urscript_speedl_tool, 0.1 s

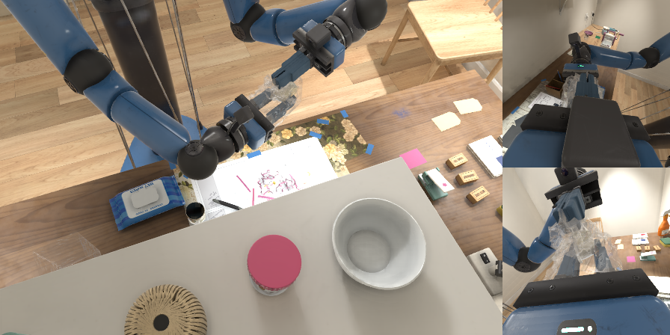R 81 597 492, 74 -2 67, 67 12 -73, 29. L 68 537 485, -76 24 -60, -62 0 79, 2. Camera 1016, 2 88 48, 100 -2 0

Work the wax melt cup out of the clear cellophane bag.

speedl(in_tool([-0.003, 0.004, -0.058, 0.00, 0.00, 0.00]), a=5) # right
rq_move(200) # right
speedl(in_tool([0.000, 0.000, 0.000, 0.00, 0.00, 0.00]), a=5) # left
rq_move(255) # left
